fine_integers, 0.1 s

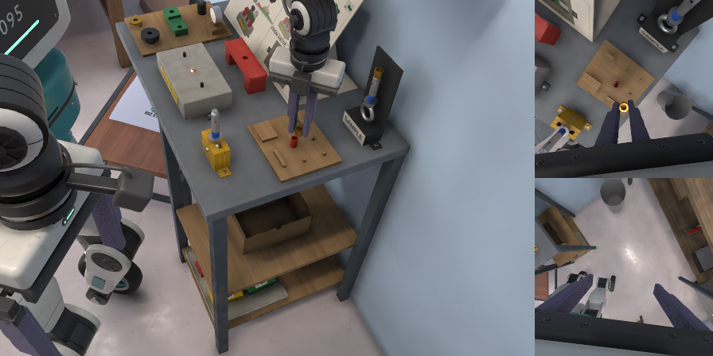R 377 -285 333, 0 0 -100, 0 -100 0, 128. L 513 253 107, 2 0 -100, 100 -8 2, 18. Base. Camera 599 -476 831, -12 62 -77, 96 26 6
37664,-28477,33344,-31409,2,10,12800,51285,25314,10715,22949,21287,171,1787,0,0,0

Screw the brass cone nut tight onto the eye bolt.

37634,-28469,33374,-31415,3,-5,12800,46850,24194,13024,23004,21349,10,1300,-16,-8,1
